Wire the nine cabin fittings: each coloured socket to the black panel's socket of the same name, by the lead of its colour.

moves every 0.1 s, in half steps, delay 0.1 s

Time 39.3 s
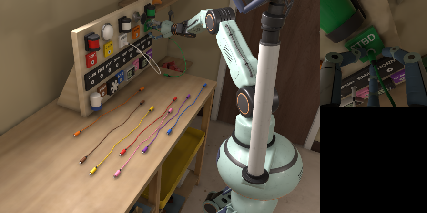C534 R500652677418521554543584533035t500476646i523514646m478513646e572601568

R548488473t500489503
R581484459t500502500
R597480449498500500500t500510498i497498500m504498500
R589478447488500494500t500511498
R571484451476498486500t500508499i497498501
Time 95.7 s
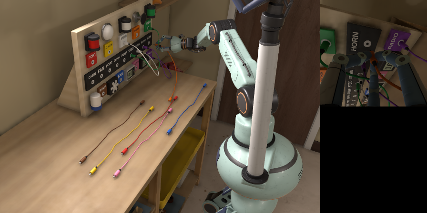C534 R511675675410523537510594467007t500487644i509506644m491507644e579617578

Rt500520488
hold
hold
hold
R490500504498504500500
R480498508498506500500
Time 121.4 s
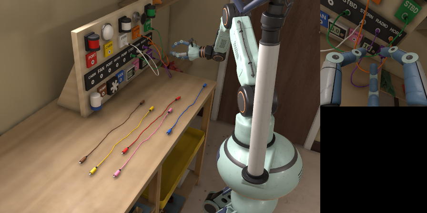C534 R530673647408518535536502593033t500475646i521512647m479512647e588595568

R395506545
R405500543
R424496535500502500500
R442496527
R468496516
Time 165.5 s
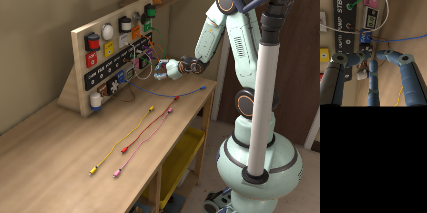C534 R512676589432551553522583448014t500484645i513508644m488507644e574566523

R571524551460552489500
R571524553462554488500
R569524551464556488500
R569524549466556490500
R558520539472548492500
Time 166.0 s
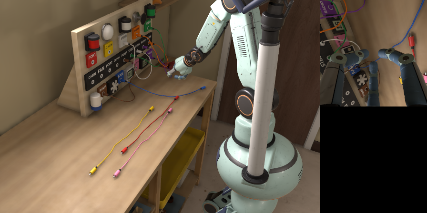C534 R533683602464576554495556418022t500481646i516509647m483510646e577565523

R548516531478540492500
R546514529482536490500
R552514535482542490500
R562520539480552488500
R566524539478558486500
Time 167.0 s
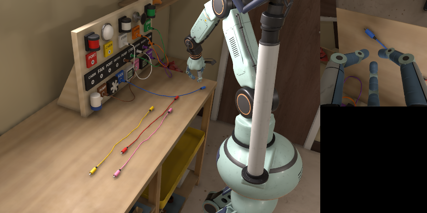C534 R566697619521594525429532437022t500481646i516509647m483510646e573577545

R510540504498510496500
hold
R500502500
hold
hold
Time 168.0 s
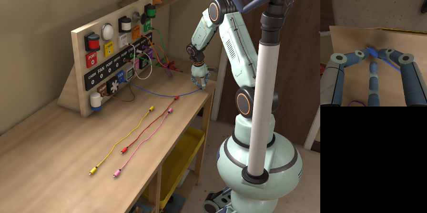C534 R573710624526595520424533443022t500481646i516510647m483510646e572586555

R498514500i502501500
R502510500
R504506502
R506504504t500500501
R506506504
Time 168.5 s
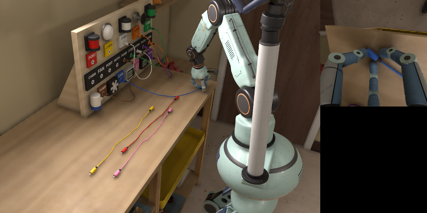C534 R574713624526594520425533443026t500479646i518510646m482510646e572588557

R506508504
R506508504i499500501m501500501
R506510502i497498501m503498501
hold
Ri497498501m503498501
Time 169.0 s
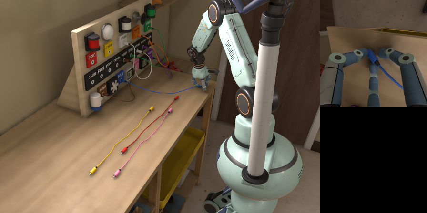C534 R575713625526594520425533443022t500478647i515508646m484509646e572589558

R502508500t500507497i494497497m506497497
Ri495498497m505498497
Rt500506498
hold
Ri498498499m501499499
hold
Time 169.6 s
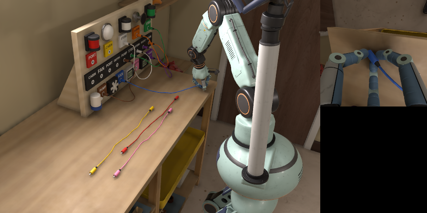C534 R575713626526594521425533443015t500480646i512507645m488507644e572589558

hold
R500502498
R500496498
R500492500
R502486502t500505498i495497497m505497498
R500466500i494496497m506497498
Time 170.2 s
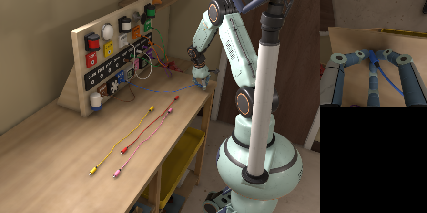C534 R575712625526594520425533443014t500482645i512507645m488507644e573588557

R490446494502494498500t500505498i493496496m507496497
R464436480506480488500t500506498i492496496m508496496
R436438463510466480500i491496495m509496495
R417450451514454474500t500507497i490495495m510496495
R407462445516448472500t500508497i489495494m511495494
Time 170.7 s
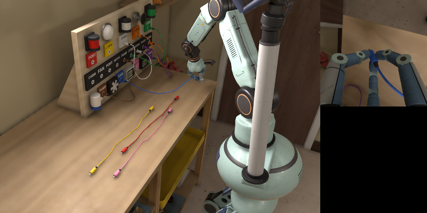C534 R565697620531590531441543432011t500484645i511506644m489506644e570580547

R407470443518446474500t500508496i488494493m512495494
R409472443518444476500t500509496i487494493m513494493
R413476443520444476500t500510495i486493492m514494492
R415478443522444476500i485493491
R415478443524444478500t500511494i484492490m515493490
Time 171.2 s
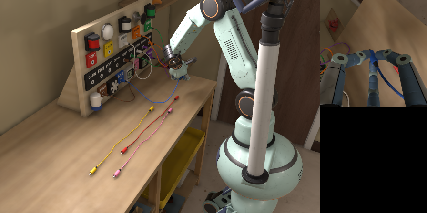C534 R540689606527574562493565425010t500485645i511506644m490506644e561575530

R419478443524446480500t500512494i483492489m516492490
R421480445524446482500i482491489m517492490
R423480445524444484500t500513493i481491488m518492489
R425480445526444486500t500514493i480491487m519492488
R429482445526444488500t500514492i479490486m520491487
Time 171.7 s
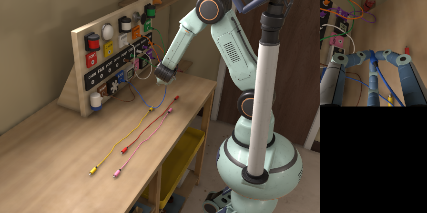C534 R518683591500554584539577450009t500485645i510506644m490506644e555573519

R427484443528442488500t500515492i478489485m521491486
R429484445528442490500t500515491m522490485
R429484445528442490500t500516491i477488483m523490484
R429486443528442492500t500517490i476488482m524489483
R429486443528442492500
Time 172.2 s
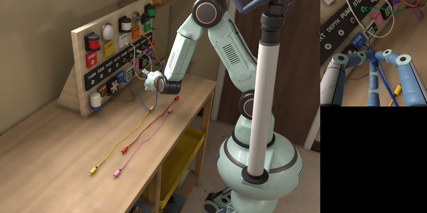C534 R497677576459534585562579499009t500486644i510506644m490506644e550575514

R427486443528442494500t500518490i474487481m525488482
R423490449528444496500t500519489i473487480m526488481
R412492461526448498500i473486479m527488480
R406496493516464498500t500520488i472486478m528487479
R408500523508482500500i471485477m528487478
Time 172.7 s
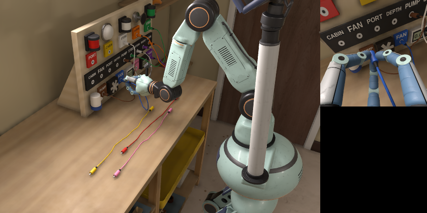C534 R473674562423518561554570547008t500486644i510507644m490506644e545579516

R420502531t500521487i470485476m529486477
R440504525t500521486i470484475m530486476
R466502516t500522486i469484474m530486475
Rt500523485i469483473m531485474
Ri468483472m532485473
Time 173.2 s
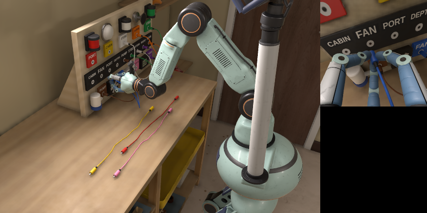C534 R457675567420517558551569551008t500487644i509507644m491506643e540585519

Rt500524485i467482471m532485472
Rt500524484i467482470m533484471
R500500502t500520487i471485476m529487477
Rt500517490i473486480m526489481
R500500502
R500500502
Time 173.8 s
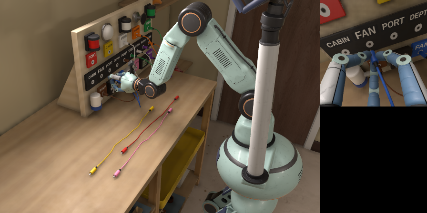C534 R457674568420517558551569551008t500487644i510507644m491507643e540585519

hold
hold
R492500506498504494500
R482502510496506490500
R478500510496506488500
R478500508494506490500
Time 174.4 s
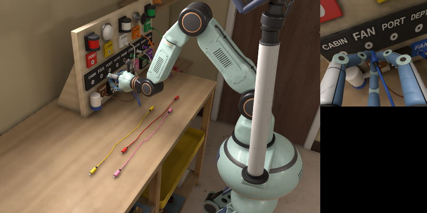C534 R455675570423521560556567548008t500487644i510507644m491507644e540584519

R482500506496504494500i472486479
R484500506
R486500508
R486500508
R484500508
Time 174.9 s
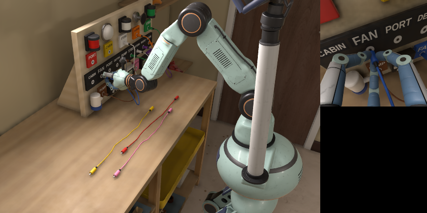C534 R450675572425526561560566545008t500487644i510507644m491507644e540585518

R482500508t500518489i470485476m528488478
R480500512t500521487i468483472m531486474
R478500512t500524484i465481467m534484469
R480502512t500525483i464480465m535482467
R486502508m534482468
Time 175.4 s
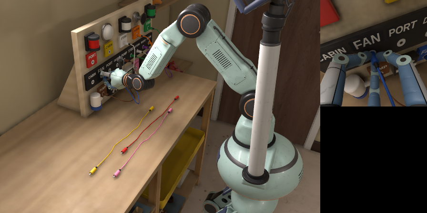C534 R447675573425526561560566545008t500488643i509509643m492509643e538586519

Rt500526482i468478468m531478469
hold
hold
R494502504
R500502502t500520487i474482477m525483478
Rt500507496i490493494m510494494
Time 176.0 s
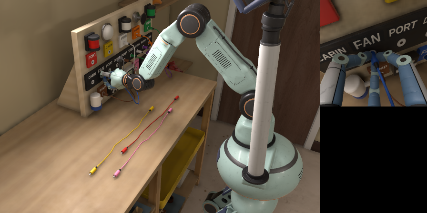C534 R448675573425526561560566546007t500488643i509508643m492508643e538586519

Rt500499500i500501500m500501500
R498500502t500498500i502502500m498502500
Rt500496500i503503500m497502500
Rt500489501i511505501m489505501
Rt500486503i511504502m487504502
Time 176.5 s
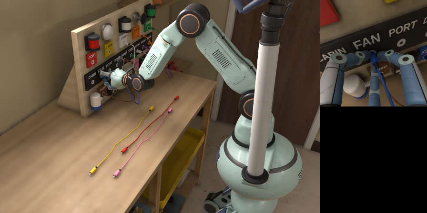C534 R448675573425526561560566545015t500484643i512511644m489510644e538586519

Rt500484504i509502502m490503502
Rt500484505m495501502
Rt500484505i502500501
Rt500484505
Rt500483505
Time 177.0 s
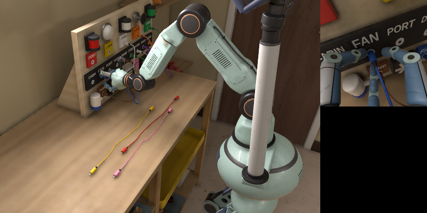C534 R448675573425526561560566545035t500477644i523513646m477514646e539586519

Rt500482505
R496498500t500482505
R520498488t500481505
R548496473t500482505
R579492457t500497501
R597482445t500511498i496497500m504497500
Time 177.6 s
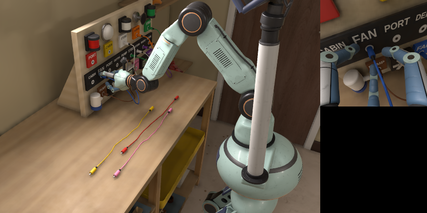C534 R453675570425526561560566545047t500458649i523514647m477514647e541583517

R595464431498498498500t500520497
R573458421496494492500t500518498i496497500m504497500
R531480404492482480500t500508499i496498500m504498500
R489514392486468466500i499500500m501499500
R467534388483462460500t500507497i490495496m510495496
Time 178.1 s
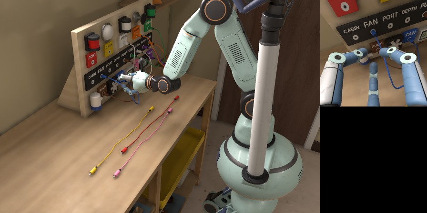C534 R473668550423533555561563547027t500478647i519510647m481511647e556569508

R463542388481460458500t500501500i499500500m501500500
R465542388481458458500t500507497i492495496m508495496
R465540384483456456500t500499502i503502502m497502502
R467540384483458456500t500499502
R468542380483458458500t500497501
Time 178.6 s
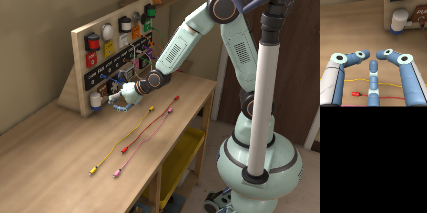C534 R464680519429567520563549561014t500483645i512507644m488507644e559567503

R470538382483458458500t500499500
R470536378483458458500
R472534378485460458500i501500500
R476538380485458460500
R479542394486462464500
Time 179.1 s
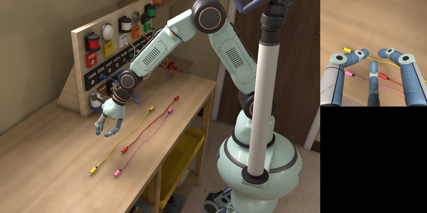C534 R456691486459590486553536576022t500481647i516510647m484510647e545576498

R485546408488468470500
R491550440490478482500
R496550468494488490500
R500532488
hold
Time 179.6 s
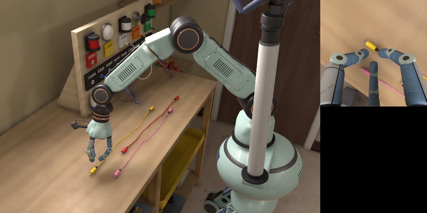C534 R453704466486595471541532585023t500480647i517510647m484510647e530590492

hold
hold
hold
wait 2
R500500498
hold
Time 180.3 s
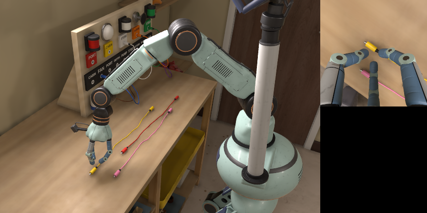C534 R453705466486595471541532585023t500480647i517510647m484510647e529591492

hold
hold
R494516490
R488530482
R490536484
R496528494498498502500t500498500i502501500m498501500
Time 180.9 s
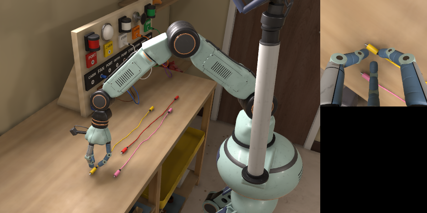C534 R452708464486595471541532585023t500481647i517510647m484510647e527594491

R502520500
R502514502500500500500
R498508498
R496506494
R496506494
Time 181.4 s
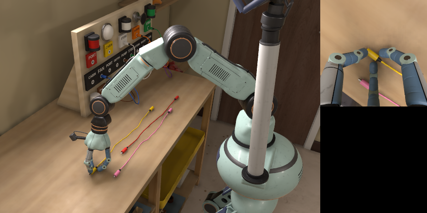C534 R452713463486594470540533585025t500479646i518510646m482510646e525597490

R498508494m499501500
R498510494
R498510494i497498500m503498500
R498510494i497498501
hold
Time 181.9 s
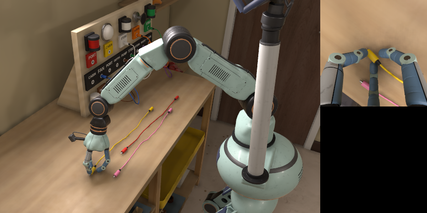C534 R451713462486594470541533585024t500479646i517509646m483510646e524597490

hold
Rt500506498i495498498m505497498
hold
Ri496499498
Rm502499499
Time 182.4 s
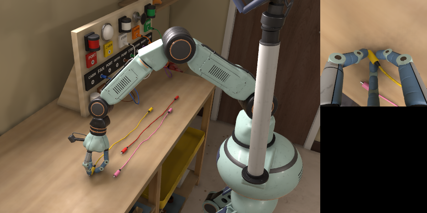C534 R451713461486594470540533585015t500480646i511507645m488507645e524598490

hold
Ri498498499
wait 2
R500502502
R500496500
R500492498
R498486498t500506498i496497497m504497497
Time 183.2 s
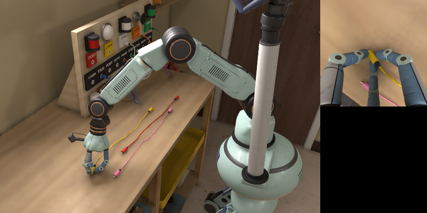C534 R451713461486594470541533585015t500480646i512507645m488507645e524597490

R498466502500502502500t500506498i494496497m506496497
R500446510502506504500t500506498i493495496m507496497
R504432538504516514500t500506498i492495496m508496497
R505430568506528524500t500507497i491495495m509496495
R509442592508540532500t500508497i490495495m509495495
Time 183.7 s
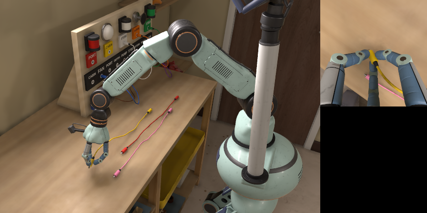C534 R450702464480594472544534583011t500483645i511506644m489506644e530589491

R513458604510546538500t500509496i489494494m510495494
R517466610509548542500m511495494
R519472612509548542500t500510495i488493493m512494493
R521474614507546544500t500511494i487493492m513494492
R525476616507546546500i486493491m514493492
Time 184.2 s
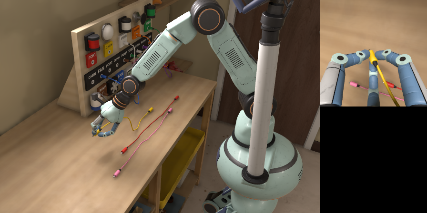C534 R453690492442581496561547564010t500484645i510505644m490505644e547574498

R527474612507544544500t500512494i485492491m515493491
R529472614507546544500t500513494i484491490m516492490
R531472612507544548500t500513493i483491489m517492489
R533472612507542548500t500514493
R527472616507542548500t500515492i482490488m518491488
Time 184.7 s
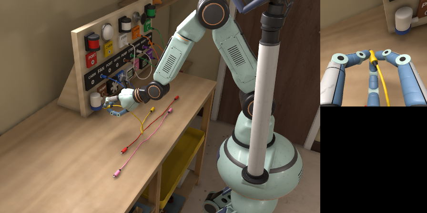C534 R460681523418550529558569543009t500484645i510505644m490506644e551572503

R509474610507538544500i481489486m519490487
R469484588506526530500t500516491i480489486m520490486
R435496565502512516500t500517490i479489485m521490485
R425504541t500518490i478488485m522489485
R438506523502502500500i477488483m522489484
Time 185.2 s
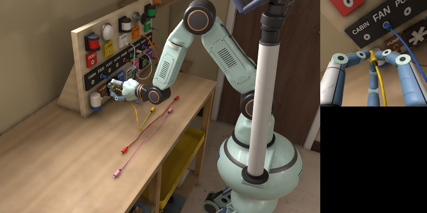C534 R458674550418521553543584533009t500485645i510505644m491506643e541581511

R464504510t500519489i477487483m523488483
R486502502500500500500i476487481m524488482
Rt500520488i475486481m525488482
Rt500521487i474486480m526487480
hold
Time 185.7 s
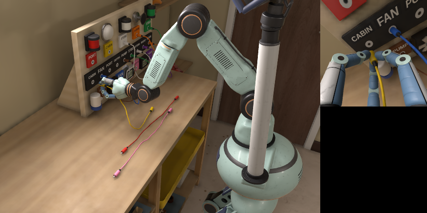C534 R449675553418521554543584533008t500485645i509505644m491506643e538584512

Rt500522486i473485478m527486479
Rt500523486i472485477m528486478
R496500502500502498500t500523485i471484476m528486477
R488500506498502496500t500524485i471484475m529485476
R482502508496504496500t500524484i470483474m530485475
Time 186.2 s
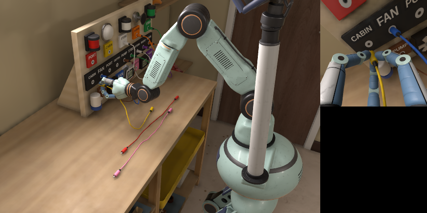C534 R449675553419521554544584532008t500486644i509506644m491506643e538584512

R480500510498504496500t500525484i469483473m530484474
R482500510498502496500t500525483i469483472m531484473
R484500508t500526482i468482471m532484472
R486500508t500527482i467482470m532483471
R486500508t500527481i467481469m533483470
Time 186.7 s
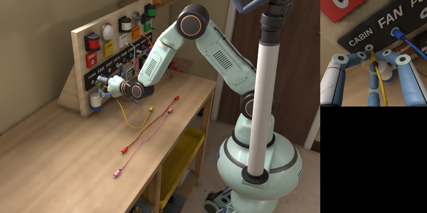C534 R444675556421525555547583530007t500486644i509506643m491506643e537585512

R484500508i466481468m533482469
R482500508
R482502510
R478502512
R478502512
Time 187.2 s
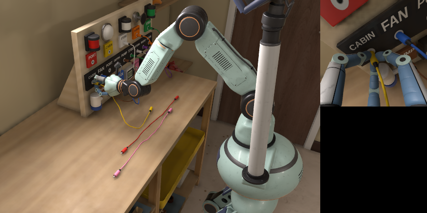C534 R441675557421525555547583530007t500487643i509507643m492507643e536586513

hold
Rt500526482i468478468m531479470
hold
hold
R492502506
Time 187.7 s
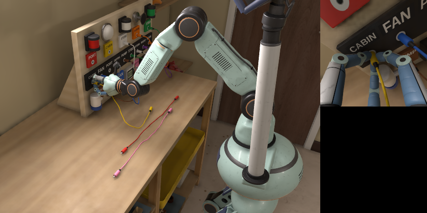C534 R440675558421525555547583530007t500487643i508508643m492507642e535587513

R498502504t500526483i469479470m530481472
R500502502500502500500t500513493i483489488m517490489
Rt500500499i499500500m501500500
Rt500498500i501501500m499501500
Rt500497500i503502500m497502500
